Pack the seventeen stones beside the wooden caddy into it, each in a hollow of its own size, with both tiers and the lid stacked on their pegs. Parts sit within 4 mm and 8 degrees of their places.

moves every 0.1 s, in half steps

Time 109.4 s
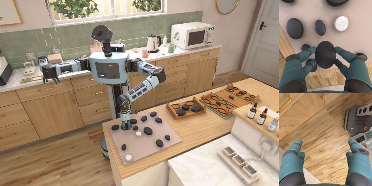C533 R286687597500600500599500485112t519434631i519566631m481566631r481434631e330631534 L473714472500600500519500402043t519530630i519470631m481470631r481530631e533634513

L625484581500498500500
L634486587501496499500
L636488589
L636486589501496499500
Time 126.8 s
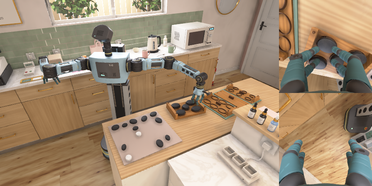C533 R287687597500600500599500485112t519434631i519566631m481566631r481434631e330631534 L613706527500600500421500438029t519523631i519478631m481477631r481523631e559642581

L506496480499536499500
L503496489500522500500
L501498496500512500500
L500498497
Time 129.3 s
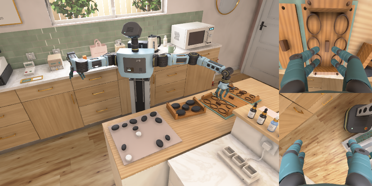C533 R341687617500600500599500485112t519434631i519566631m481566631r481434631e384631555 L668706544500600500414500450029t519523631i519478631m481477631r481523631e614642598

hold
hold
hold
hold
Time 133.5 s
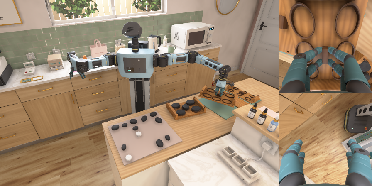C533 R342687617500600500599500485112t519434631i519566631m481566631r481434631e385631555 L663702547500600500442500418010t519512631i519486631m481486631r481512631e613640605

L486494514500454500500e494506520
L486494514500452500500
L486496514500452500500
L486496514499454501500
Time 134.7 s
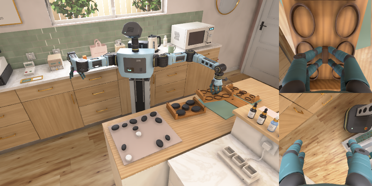C533 R342687618500600500599500485112t519434631i519566631m481566631r481434631e385631555 L656702554500600500520500402010t519512631i519486631m481486631r481512631e610641614

L493496507500482500500
L496496504500490500500
hold
hold
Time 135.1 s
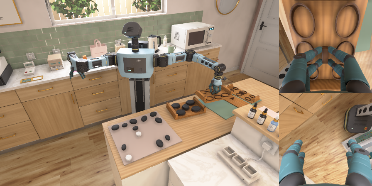C533 R342687618500600500599500485112t519434631i519566631m481566631r481434631e385631555 L656702554500600500528500404010t519512631i519486631m481486631r481512631e610640615

hold
B501497500
B506490500
B512479500
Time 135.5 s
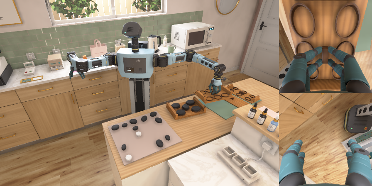C533 R341686617500600500599500485112t519434631i519566631m481566631r481434631e383631554 L655702554499600500528500404010t519512631i519486631m481486631r481512631e608640614

B517468500
B522458499
B526451499
Lt499480490r500472483 B529446499
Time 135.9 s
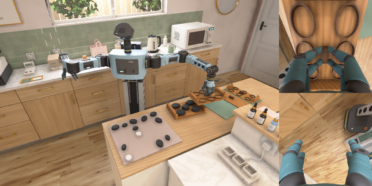C533 R322687611500600500599500484112t519434631i519566631m481566631r481434631e364631548 L636701547500600500528500404010t519512631i519486631m481486631r481512631e590640608

B531444500
B531444500
B530446499
B527450499
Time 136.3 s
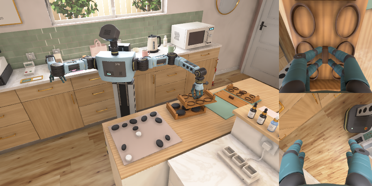C533 R296687602500600500599500484112t519434631i519566631m481566631r481434631e339631539 L610702537500600500528500404010t519512631i519486631m481486631r481512631e564640598

B523456500
B519465500
B513476499
B507487500
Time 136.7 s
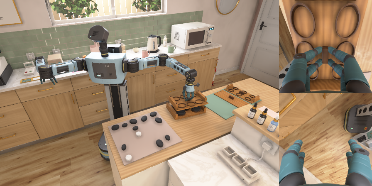C533 R279687596501600500599499484112t519434631i519566631m481566631r481434631e322631533 L593701531500600500528500404010t519512631i519486631m481486631r481512630e548640592

hold
hold
hold
hold
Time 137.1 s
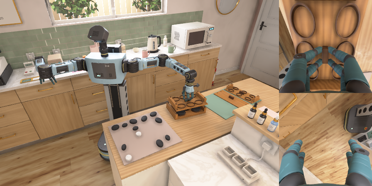C533 R279686596500600500599500484112t519434631i519566631m481566631r481434631e321631533 L593702532500600500528500404010t519512631i519486631m481486631r481512630e546640592

hold
hold
hold
hold
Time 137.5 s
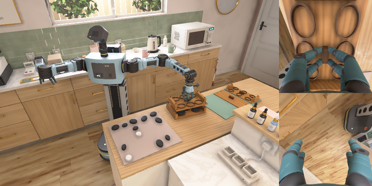C533 R279687596500600500599500484112t519434631i519566631m481566631r481434631e321631533 L592702531500600500528500404010t519512631i519486631m481486631r481512630e547640592

L499504501
L496512501
L496520501
L494522503
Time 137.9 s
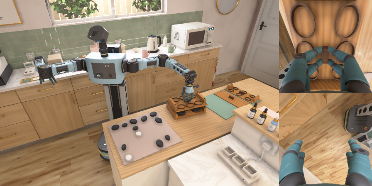C533 R279687596500600500599500484112t519434631i519566631m481566631r481434631e321631533 L592704531500600500528500404010t519512631i519486631m481486631r481512630e547641592

L497518503
L497512503
hold
hold
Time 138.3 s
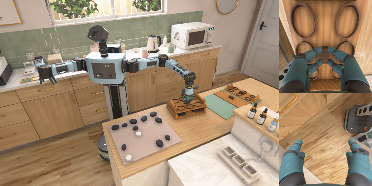C533 R279687596500600500599500484112t519434631i519566631m481566631r481434631e321631533 L592707531500600500528500404010t519512631i519486631m481486631r481512630e547641592

hold
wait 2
L499498501
L499500501
L499504501500500497500
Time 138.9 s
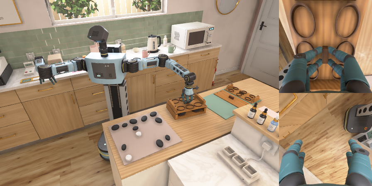C533 R279687596500600500599500484112t519434631i519566631m481566631r481434631e321631533 L592708531500600500528500404010t519512631i519486631m481486631r481512630e547641592

L497508500
L499510501
L499510501t500480490i500531481
L499506501
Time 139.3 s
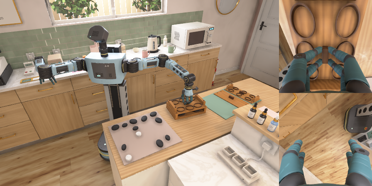C533 R279687596500600500599500484112t519434631i519566631m481566631r481434631e321631533 L592710531501600500528500404010t519512631i519486631m481486631r481512630e547641592

L499502501
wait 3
L499500501t500489496i500517492m500516493r500485493
Lt500501500i500501500m500499500r500499500
Lt500502500i500498500m500498500r500502500
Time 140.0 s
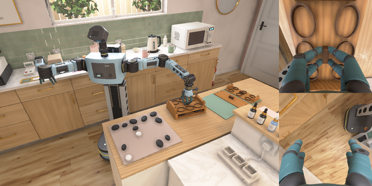C533 R279687596500600500599500484112t519434631i519566631m481566631r481434631e321631533 L592710531501600500528500404011t519513631i519485631m481485631r481513631e547641591

Lt500504500i500496500m500496500r500504500
L499500501
hold
Lt500502500r500502500
hold
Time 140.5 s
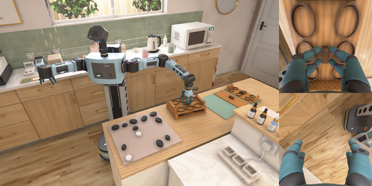C533 R279687596500600500599500484112t519434631i519566631m481566631r481434631e321631533 L592710531501600500528500404020t519517631i519481631m481482631r481517631e547641591

L499492501t500506500i500496500m500496500r500505500
L499480501t500505500r500505500
L494460500t500511500i500490500m500489500r500511500e499500504
L486442497500498500500t500510500i500490500m500490500r500511500
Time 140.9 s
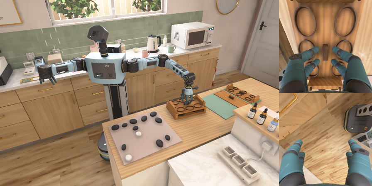C533 R279687596500600500599500484112t519434631i519566631m481566631r481434631e321631533 L591706531501600500528500404036t519526631i519475631m481475631r481525631e546641592

L462440490500492500500r500508500
L426452481500482500500
L394468471500474500500e489492523
L370482464501468501500e493500516
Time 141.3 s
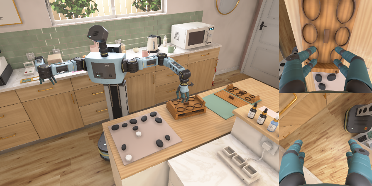C533 R279687596500600500599500484112t519434631i519566631m481566631r481434631e321631533 L579699527502600500538499408046t519531631i519469631m481469631r481531631e545639595

L355490462500464503500
L350496459500464503500
L350506459500464503500e508500486
L350518459499464504500e513504473
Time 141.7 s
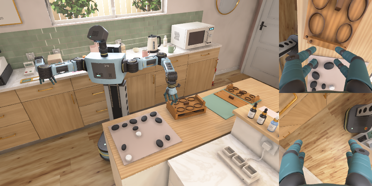C533 R279687596500600500599500484112t519434631i519566631m481566631r481434631e321631533 L554698520502600501557499418046t519531631i519469631m481469631r481531631e545639596

L351530460499464504500e518506459
L354544460499464504500e524504442
L355552462500464503500e528504423
L358556461500464503500e528506406
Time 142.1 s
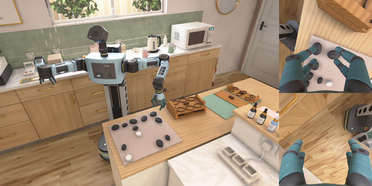C533 R279687596500600500599500484112t519434631i519566631m481566631r481434631e321631533 L530706512502600501573499432046t519531631i519469631m481469631r481531631e548639587

L361554464497466503500
L370552467497470503500
L388544474497474503500
L414534479500478503500
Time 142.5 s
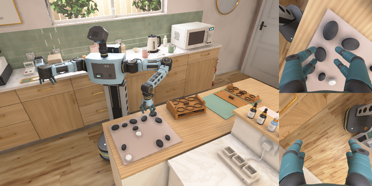C533 R278687596500600500599500484112t519434631i519566631m481566631r481434631e321631533 L509714506502600500584499445046t519531631i519469631m481469631r481531631e552640568

L440524486500486503500
L465514493500492503500
L483506497
L494502500499498501500
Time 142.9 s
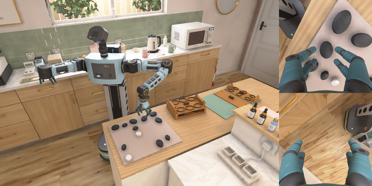C533 R278687596500600500599500484112t519434631i519566631m481566631r481434631e321631533 L503717505501600501586500450046t519531631i519469631m481469631r481531631e552641559

hold
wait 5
L503500503
hold
hold
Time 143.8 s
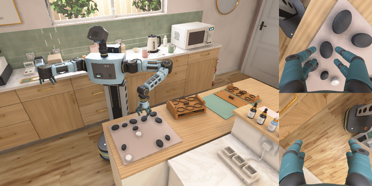C533 R279687596500600500599500484112t519434631i519566631m481566631r481434631e321631533 L503717505501600500587500450046t519531631i519469631m481469631r481531631e552641560

hold
L503510500
L504522499
L504538499500498500500
L504544499
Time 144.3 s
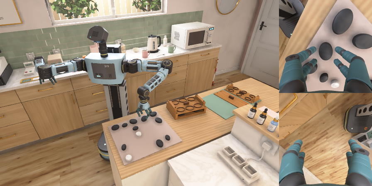C533 R278687596500600500599500484112t519434631i519566631m481566631r481434631e321631533 L503720504501600500587500450046t519531631i519469631m481469631r481531631e552641558

L503540500499498501500
L501528501
L500514503
L500506503t500494500i500506500m500506500r500494500
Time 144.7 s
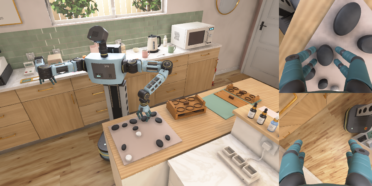C533 R279687596500600500599500484112t519434631i519566631m481566631r481434631e321631533 L504726504500600500587500451046t519531631i519469631m481469631r481531631e551642557

Lt500498500i500502500m500502500r500498500
L500498500t500493498i500510498m500510498r500490498
Lt500494500i500505500m500505500r500495500
Li500504500m500501500
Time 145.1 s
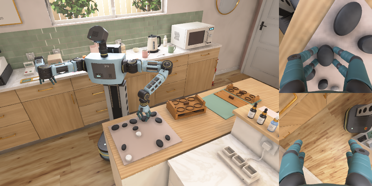C533 R279687596500600500599500484112t519434631i519566631m481566631r481434631e321631533 L504726504500600500587500451033t519525631i519475631m481475630r481525631e551642557

Lt500499500m500502500r500497500
L501496501t500495498i500512497m500512497r500488497
L500486503t500491497i500517495m500518495r500483495
L503468503m500516495r500484495
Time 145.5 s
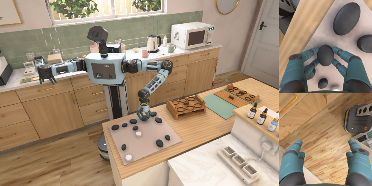C533 R279687596500600500599500484112t519434631i519566631m481566631r481434631e321631533 L504725504500600500587500451031t519524631i519477631m481476631r481524631e551642557

L509446506500502500500
L524428510500506500500
Re499500501 L555426524500514500500t500490497i500517494m500517495r500482494e503496582
L588434536501522499500t500489496i500519493m500519494r500480493e498496610
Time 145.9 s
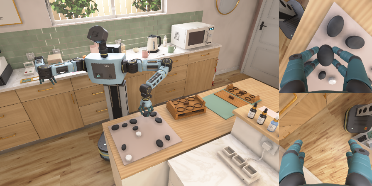C533 R278687596500600500599500484112t519434631i519566631m481566631r481434631e321631533 L509713506500600500585500447030t519523630i519477631m481476631r481524631e552640565

L615444549500528500500t500487496i500521492m500521493r500477492e487498630
L629448554500534500500m500521492e477496629
L638448560501536499500t499488496e470494622
L639448561501536499500r500478492e465496606
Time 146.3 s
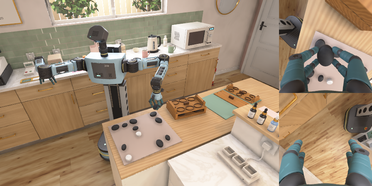C533 R279687596500600500599500484112t519434631i519566631m481566631r481434631e321631533 L531704515500600499573500431030t519523630i519477631m481476631r481524631e548640587

L639452564501536499500e464496591
L639458567501536499500e465498575
L642470570501536499500
L643484571501536499500
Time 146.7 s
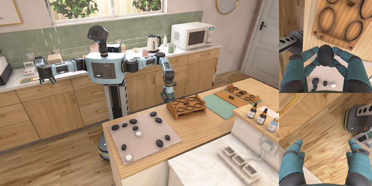C533 R279687596500600500599500484112t519434631i519566631m481566631r481434631e321631533 L554698527499600500557500418030t519523630i519477631m481476631r481524631e542639601

L643498574500538497500e480498531
L641508574500538497500e487502518
L632520571500536497500e496506507
L618528566500532497500e501504501
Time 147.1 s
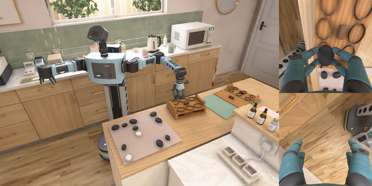C533 R279687596500600500599500484112t519434631i519566631m481566631r481434631e321631533 L577699539499600500538500407030t519523630i519477631m481476631r481524631e539639605

L592534552500524497500e503508494
L565534539500516497500
L538526521500510497500
L518516513
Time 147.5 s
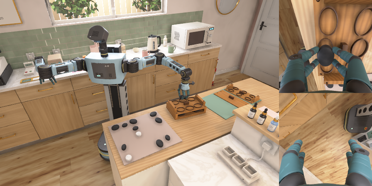C533 R279687596500600500599500484112t519434631i519566631m481566631r481434631e321631533 L588705545499600499528500404030t519523630i519477631m481476631r481524631e540641604

L507508504
hold
L501500501501500499500
hold
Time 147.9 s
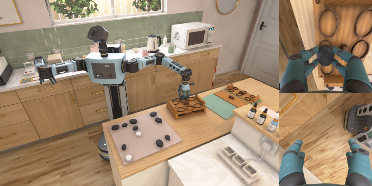C533 R279687596500600500599500484112t519434631i519566631m481566631r481434631e321631533 L589706545500600500528500404030t519523630i519477631m481476631r481524631e540641604

hold
L499498501
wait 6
L499498499
hold
hold
hold
L499508501
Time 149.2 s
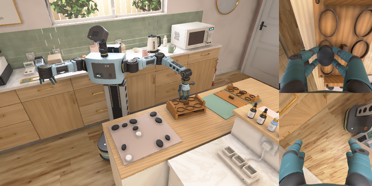C533 R279687596500600500599500484112t519434631i519566631m481566631r481434631e321631533 L588705545500600500528500404030t519523630i519477631m481476631r481524631e540641604

L497516500
L497524500
L500524500
L500520500
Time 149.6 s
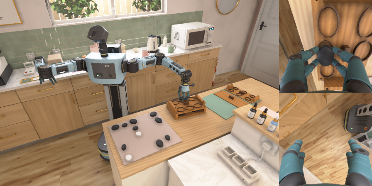C533 R279687596500600500599500484112t519434631i519566631m481566631r481434631e321631533 L588709545500600500528500404030t519523630i519477631m481476631r481524631e540641603

L499512501
L499506501
Lt500491498i500516495m500516495r500483494
Lt500497500i500505499m500506499r500494499
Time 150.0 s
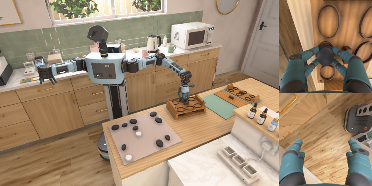C533 R279687596500600500599500484112t519434631i519566631m481566631r481434631e321631533 L588711545500600500528500404030t519523630i519478630m481476631r481524631e541642603

Lt500501500i500499500m500499500r500501500
Lt500503500i500496500m500497500r500503500
Lt500503500i500495501m500495500r500503500
Li500496501
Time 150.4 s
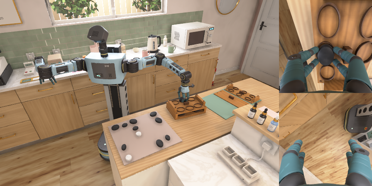C533 R279687596500600500599500484112t519434631i519566631m481566631r481434631e321631533 L588711545500600500528500404036t519527631i519475631m481473631r481528631e541642603

Li500496500r500502500
Lt500502500
Lm500499500
Lt500502500r500501500
Li500499500
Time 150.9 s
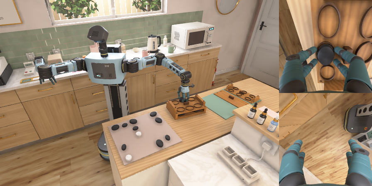C533 R279687596500600500599500484112t519434631i519566631m481566631r481434631e321631533 L588711545500600500528500404043t519530631i519470631m481470631r481530631e540642603

hold
Lm500499500
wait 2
L500484500
L497468500500498500500t500501500i500498500m500499500r500502500e496496507
L487448496e494492509
L469436489500496500500r500501500e493488513
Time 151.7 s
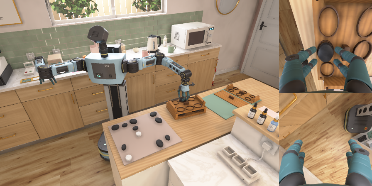C533 R279687596500600500599500484112t519434631i519566631m481566631r481434631e321631533 L588707545500600500528500404045t519530631i519469631m481470631r481531631e540641604

L436444474500492500500e492488514
L402460460500488500500
L374476446499484501500
L355486439500482503500e500494500
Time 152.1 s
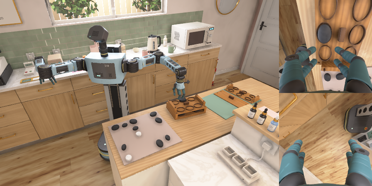C533 R279687596500600500599500484112t519434631i519566631m481566631r481434631e321631533 L574699539501600500534499406046t519530631i519469631m481470631r481531631e538639606

L348494438500482503500e508502489
L348506438500482503500e517504477
L354530440500482503500e527504459
L362556443500484503500e535506445
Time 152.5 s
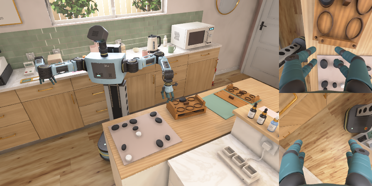C533 R279687596500600500599500484112t519434631i519566631m481566631r481434631e321631533 L549699527501600500544499410046t519530631i519469631m481469631r481531631e541639603

L374574449500486503500e539508432
L385578454499486504500e539508423
L405568463499488504500e532506425
L428554474e525506438
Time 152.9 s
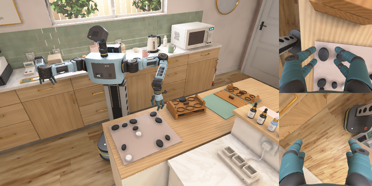C533 R279687596500600500599500484112t519434631i519566631m481566631r481434631e321631533 L529712519501600501551500414046t519530631i519469631m481469631r481531631e547640591

L455534483499494501500e515504456
L474518492e508502474
Le504500490
hold
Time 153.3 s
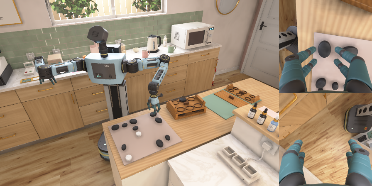C533 R279687596500600500599500484112t519434631i519566631m481566631r481434631e321631533 L523716516500600500554500416046t519530631i519469631m481469631r481531631e549640585

hold
hold
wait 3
L500512503500502500500
L499524504
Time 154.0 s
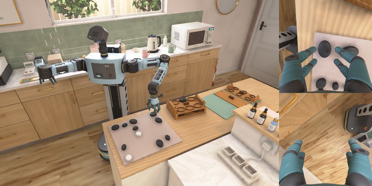C533 R279687596500600500599500484112t519434631i519566631m481566631r481434631e321631533 L523717516500600500553500415046t519530631i519469631m481469631r481531631e549640585

L497540506500504500500
L499546504
L499542504
Re499500501 L500530503e501506493
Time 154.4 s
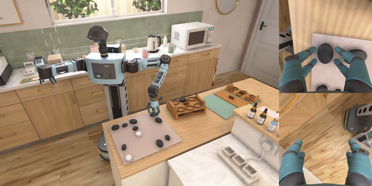C533 R279687596500600500599500484112t519434631i519566631m481566631r481434631e321631533 L522724517500600500552500415046t519530631i519469631m481469631r481531631e550640582

hold
Lt500495500i500505500m500505500r500494500
Lt500489500i500511500m500511500r500488500
Li500511500
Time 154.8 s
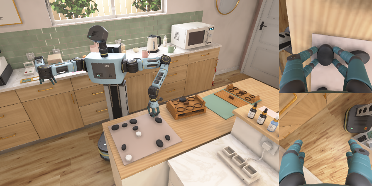C533 R279687596500600500599500484112t519434631i519566631m481566631r481434631e321631533 L522726517500600500552500415034t519524631i519474631m481475631r481524631e550641581

Lt500498499i500505499m500505499r500495498
Lt500493497i500512496m500513496r500488495
Lt500487495i500521492m500521492r500480492
L500496500r500479493
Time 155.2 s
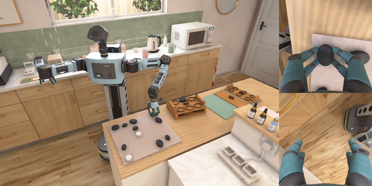C533 R279687596500600500599500484112t519434631i519566631m481566631r481434631e321631533 L522726517500600500552500415031t519523630i519476630m481477630r481523630e550641581

L501482501i500520493m500520493r500480493
L503462503500502500500
L514436508
L530414515500506500500
